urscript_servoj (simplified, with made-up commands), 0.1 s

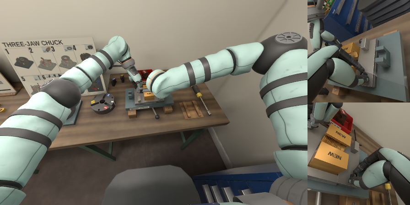R joints 104 45 -94 117 92 -105 152, 487 -80 90, 0 -1 -100, 93 -36 1, 3, tips 13 29 105, 14 51 105, 5 38 53. L joints 86 23 -53 45 150 -124 -52, 552 38 91, 0 0 -100, 72 69 0, 3, tips 12 -27 105, 14 -49 105, 5 -38 53. Torso joints 217. Base. Camera 157 -8 490, 59 -7 -80, -9 -100 2
right: servoj([1.8216, 0.7920, -1.6376, 2.0366, 1.6118, -1.8284, 2.6554])
right: rq_move(247)
right: set_thumb([0.013, 0.029, 0.105])
right: set_index([0.014, 0.051, 0.105])
right: set_middle([0.005, 0.038, 0.053])
left: servoj([1.5078, 0.3976, -0.9326, 0.7845, 2.6121, -2.1699, -0.9110])
left: rq_move(245)
left: set_thumb([0.012, -0.027, 0.105])
left: set_index([0.014, -0.049, 0.105])
left: set_middle([0.005, -0.038, 0.053])
set_torso([0.217])
set_base([0.000, 0.000, 0.0000])

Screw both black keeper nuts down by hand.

right: servoj([1.6818, 0.9337, -1.5189, 2.1163, 1.3613, -1.5561, 2.1105])
right: rq_move(236)
right: set_thumb([0.013, 0.026, 0.105])
right: set_index([0.014, 0.054, 0.105])
left: servoj([1.3969, 0.5572, -0.9046, 1.1176, 2.3733, -1.7675, -0.6388])
left: rq_move(234)
left: set_thumb([0.013, -0.024, 0.105])
left: set_index([0.014, -0.053, 0.105])
